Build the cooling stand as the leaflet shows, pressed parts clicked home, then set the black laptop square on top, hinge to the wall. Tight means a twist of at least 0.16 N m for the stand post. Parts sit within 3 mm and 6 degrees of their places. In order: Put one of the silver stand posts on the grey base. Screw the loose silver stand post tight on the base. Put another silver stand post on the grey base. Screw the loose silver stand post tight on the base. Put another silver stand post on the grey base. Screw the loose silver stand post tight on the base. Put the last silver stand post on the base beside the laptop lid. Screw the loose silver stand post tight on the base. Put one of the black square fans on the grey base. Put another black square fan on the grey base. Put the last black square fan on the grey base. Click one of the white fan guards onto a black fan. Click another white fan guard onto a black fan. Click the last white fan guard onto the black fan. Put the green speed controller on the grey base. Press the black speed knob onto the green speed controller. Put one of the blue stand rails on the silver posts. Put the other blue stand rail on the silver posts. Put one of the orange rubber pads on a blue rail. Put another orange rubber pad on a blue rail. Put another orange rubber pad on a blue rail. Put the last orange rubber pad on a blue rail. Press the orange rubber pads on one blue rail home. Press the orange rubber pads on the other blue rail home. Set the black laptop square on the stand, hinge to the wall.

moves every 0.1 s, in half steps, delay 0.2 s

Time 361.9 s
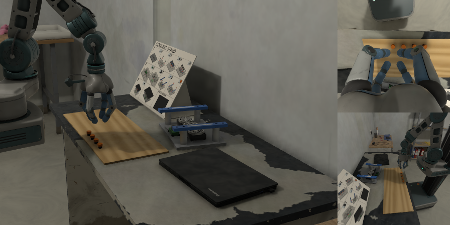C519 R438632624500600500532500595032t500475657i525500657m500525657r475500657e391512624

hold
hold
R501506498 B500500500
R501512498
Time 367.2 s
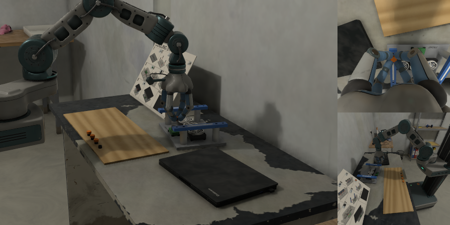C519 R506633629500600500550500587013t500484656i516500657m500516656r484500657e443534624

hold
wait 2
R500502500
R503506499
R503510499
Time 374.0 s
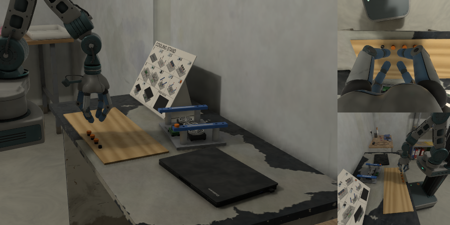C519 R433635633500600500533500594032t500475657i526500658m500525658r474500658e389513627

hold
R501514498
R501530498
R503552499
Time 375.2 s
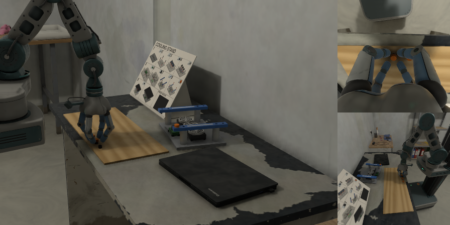C519 R433655633499600500531500595031t500475657i526500658m500525658r474500658e407524629

Rt500506500i494500500m500494500r506500500
Rt500504499i497500499m500497499r503500499
Rt500505498i492500497m500493497r508500497
Rt500505500i495500500m500495500r505500500
Rt500503501m500497501
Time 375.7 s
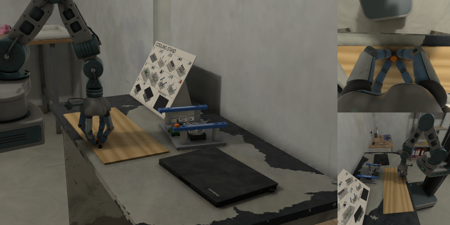C519 R434656633500600500531500595024t500479657i522500657m500522657r478500657e406524629

Rt500502501i498500501r502500501
Rt500499500i496500500m500496500r504500500
Rt500501500i499500500m500497500r502500500
Rt500504498i494500497m500495497r505500497
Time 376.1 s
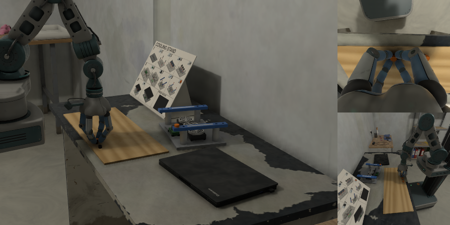C519 R433655633500600500531500595016t500482657i517500658m500517657r483500658e406524629

Rt500508497i490500495m500491495r510500495
Rt500509496i487500493m500488493r513500493
Rr512500494
Rt500506497i490500495m500491495r509500495
Rm500492496
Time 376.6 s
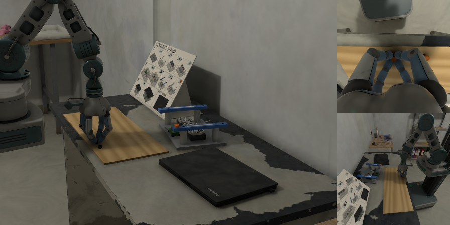C519 R433656633499600500531500595013t500484657i516500657m500516656r484500657e406524629

hold
hold
R500476500
R504448501
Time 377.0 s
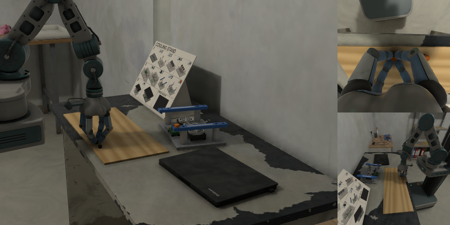C519 R433656633499600500531500595013t500484657i516500657m500516656r484500656e406524629

R517416512501502498500
R537402529500504500500t500507497i488500494m500489495r511500495
R568422556500506500500t500508496i487500493m500488494r513500494
R597458578499510502500i486501492m500487493r513501493
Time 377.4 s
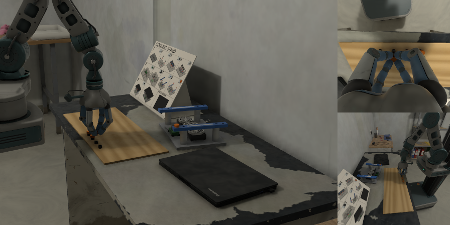C519 R436643635501600500532500595013t500484657i516500657m500516656r484500656e395517629

R612486589499512502500t500509495
R613494591500512500500i486501493r513501493e580542545
R611494591501510498500i487501493r513501493e576548546
R611496591503510499500e579552542
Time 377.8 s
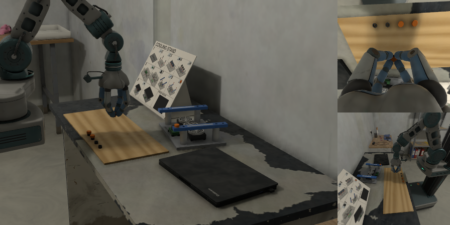C519 R455635650499600499539501592012t500484656i516500656m500516656r484500656e407522636

R612498589503510499500e579558540
R607498585503510499500
R590496573501510498500
R573498560501508498500
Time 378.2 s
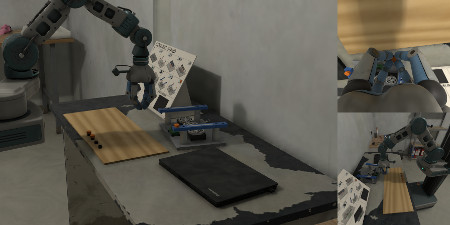C519 R478634669499600499546501589012t500484656i516500657m500516656r484500656e424533645

R550498539
R530498524503502499500
R513498511
Rt500505498i491501496m500492496r508501496
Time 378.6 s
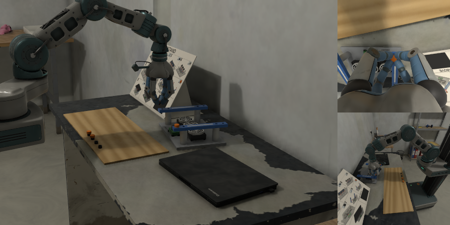C519 R492633680499600499550501587012t500484656i516500657m500516656r484500656e433541649

Ri491501496r508501496
Ri491501496r509501496
Ri491501495r509501496
Rt500506497i490501495r509501496
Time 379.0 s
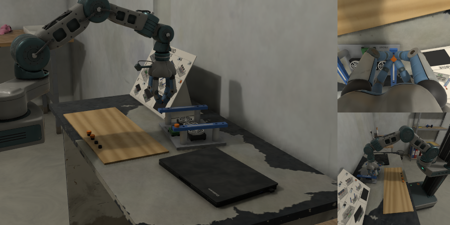C519 R493633681500600500550501587013t500484657i516500657m500516656r484500657e434541649

Ri491502495r509502495
Ri491502495r509502495
Ri491502495r509502495
Ri491502496r509502496
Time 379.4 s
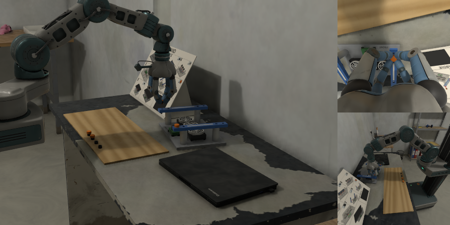C519 R493633681500600500550500587013t500484657i516500657m500516656r484500657e434541649

Ri491502496r509502496
R500504500i491502496r509502496
R502508501i490502496r509502496
R503510499i490502496r509502496
R503510499501500498500i491502496r509502496
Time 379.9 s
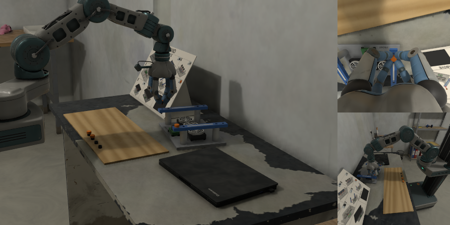C519 R493634681500600500550500587013t500484656i516500657m500516656r484500657e434542649

R501512498i491502495r509502496
R500512500i491502495r509502496
R500512500i491502495r509502495
R500512500i491502496r509502496
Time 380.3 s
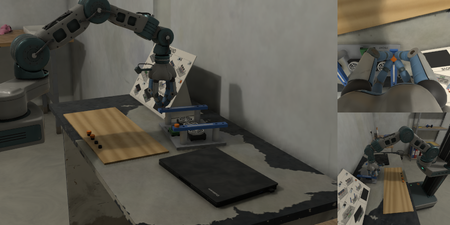C519 R493636681500600500550500587013t500484656i516500657m500516656r484500657e434543649

R500512500i491502496r509502496
R500512500i491502496r509502496
R500512500i490502496r509502496
R500512500i490502496r509502496
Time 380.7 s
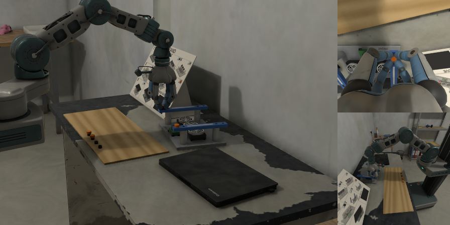C519 R493639681500600500550500587013t500484656i516500657m500516656r484500657e435544650

R500500500t500507497i489502495m500490495r510502495
Ri489502494r510502495
Ri489502494r510502495
Ri489502495r510502495
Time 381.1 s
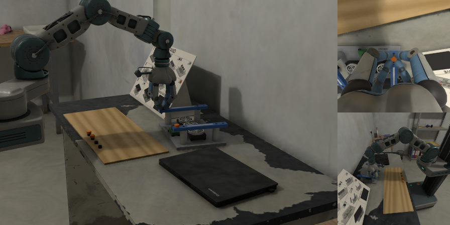C519 R493639681500600500550500587013t500484657i516500657m500516656r484500657e435544650

Ri489502495r510502495
Ri489502495r510502495
Rt500504498i493502497m500493497r507502497
Rt500501499i498500499m500498499r502500499
Rt500498500i502500500m500502500r498500500
Rt500497500i504500500m500504500r496500500
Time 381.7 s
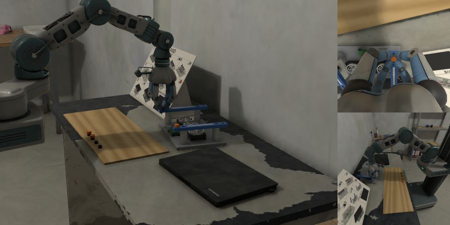C519 R493639681500600500550500587013t500484657i516500657m500516657r484500657e435544650

Rt500493500i507500500m500507500r493500500
Rt500493500i508500500m500507500r492500500
Rt500495501i508500501m500505501r492500501
Ri504500501r493500501
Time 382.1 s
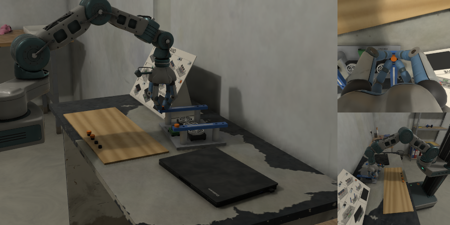C519 R493639681500600500550500587024t500478657i521500657m500521657r479500657e435544650

Ri501500501m500502501r497500501
Rr501500500
R500494500i499500500
R501474498
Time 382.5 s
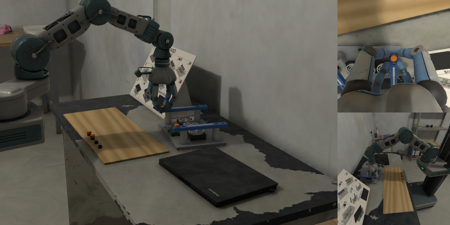C519 R493639681501600500550500587031t500475658i526500658m500525657r473500658e435544650

R486460491
R449462471500496500500
R413474451499492502500
R395488441499490502500
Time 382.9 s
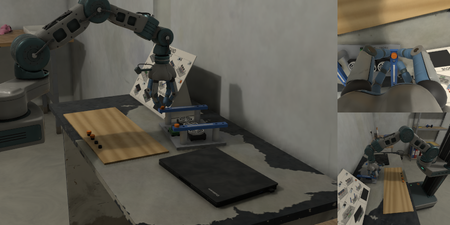C519 R491634679501600500550499587031t500475658i526500658m500525658r474500657e430538648

R393502436499490502500
R391508435499490502500
R388508436497490501500e416462473
R390508437497490501500
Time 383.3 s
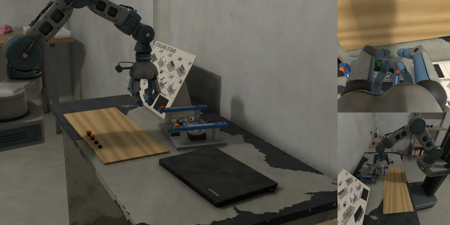C519 R470632667500600501544499590031t500475658i526500658m500525658r475500657e413525641

R390508437497490501500
R395508436499490502500
R401508443499490502500
R415506451497492501500
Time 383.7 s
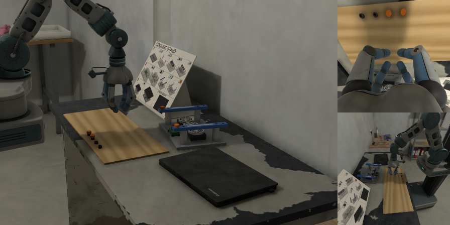C519 R447634654501600501537499593031t500475658i526500658m500525658r475500657e396517635

R435506462497494501500
R458504474
R475502486499498502500
R489500494
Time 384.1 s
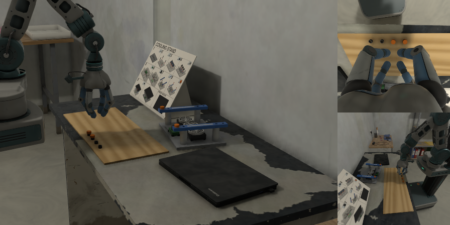C519 R430635644500600500532499595031t500475658i526500658m500525658r475500657e386514630

hold
hold
hold
hold
